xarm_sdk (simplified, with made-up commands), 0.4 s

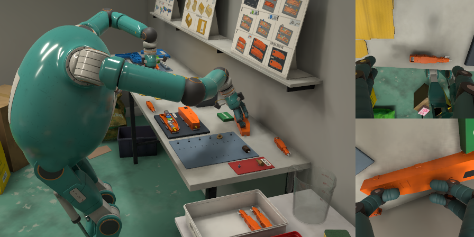R 672 -126 22, 46 -15 -88, 47 88 10, 45, tips 0 -32 130, 12 31 131, -12 30 130. L 368 273 106, -1 0 -100, 0 -100 0, 126, tips 0 75 145, 12 -74 147, -12 -74 147. Base. Camera -22 -1415 661, 27 88 -39, 95 -30 -2
right.set_servo_cartesian([671.8, -125.8, 21.7, 173.6, 27.9, 148.8])
right.set_gripper_position(302)
right.move_thumb(0.0, -31.7, 129.6)
right.move_index(11.5, 30.5, 130.6)
right.move_middle(-11.5, 29.8, 130.3)
left.set_servo_cartesian([367.7, 272.7, 105.9, -179.8, 0.4, 0.1])
left.set_gripper_position(850)
left.move_thumb(0.0, 75.1, 145.4)
left.move_index(11.5, -74.1, 146.5)
left.move_middle(-11.5, -74.1, 146.5)
base.move(0.0, 0.0, 0.0)

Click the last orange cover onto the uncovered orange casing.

right.set_servo_cartesian([667.9, -133.3, 24.2, 174.1, 28.0, 148.1])
right.set_gripper_position(300)
right.move_thumb(0.0, -31.8, 130.6)
right.move_index(11.5, 28.7, 131.6)
right.move_middle(-11.5, 30.1, 130.3)
left.set_servo_cartesian([368.1, 272.5, 105.8, -179.8, 0.4, 0.1])
